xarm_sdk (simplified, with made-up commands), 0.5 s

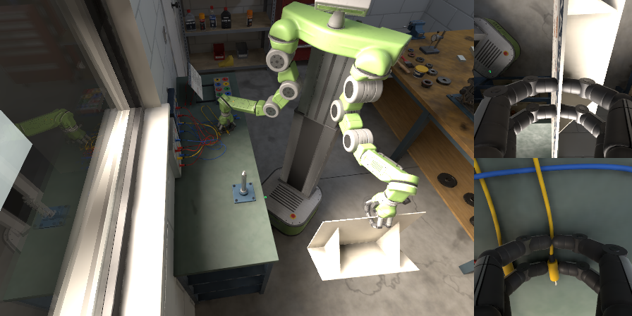R 166 -489 -2, 0 -1 -100, -89 45 0, 0, tips 18 -8 131, 18 7 131, -18 13 131, -18 -14 131. L 365 493 280, 0 1 -100, 70 72 1, 0, tips 18 13 129, 18 -2 128, -18 -2 129, -18 13 129. Base. Camera 1071 376 1250, -48 -41 -78, -64 77 -1
right.set_servo_cartesian([166.4, -489.5, -2.2, -179.8, -0.3, -116.5])
right.set_gripper_position(0)
right.move_thumb(18.3, -8.3, 131.2)
right.move_index(18.4, 7.0, 131.3)
right.move_middle(-18.4, 13.3, 130.6)
right.move_ring(-18.4, -13.9, 130.7)
left.set_servo_cartesian([365.2, 493.2, 279.5, 179.6, -0.1, 135.7])
left.set_gripper_position(0)
left.move_thumb(18.4, 12.6, 129.2)
left.move_index(18.4, -1.7, 128.4)
left.move_middle(-18.4, -1.8, 128.6)
left.move_ring(-18.4, 12.8, 129.4)
base.move(0.0, 0.0, 0.0)

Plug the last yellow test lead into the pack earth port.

right.set_servo_cartesian([166.5, -488.6, -5.6, -180.0, 0.1, -116.5])
right.move_thumb(18.3, 13.2, 112.7)
right.move_index(18.4, -24.1, 101.9)
right.move_middle(-18.4, -18.5, 104.7)
right.move_ring(-18.4, 18.4, 104.5)
left.set_servo_cartesian([365.4, 492.3, 281.0, 179.4, -0.1, 135.7])
left.move_thumb(18.4, 1.7, 122.2)
left.move_index(18.4, 14.4, 114.6)
left.move_middle(-18.4, 14.2, 115.5)
left.move_ring(-18.4, -5.1, 116.5)
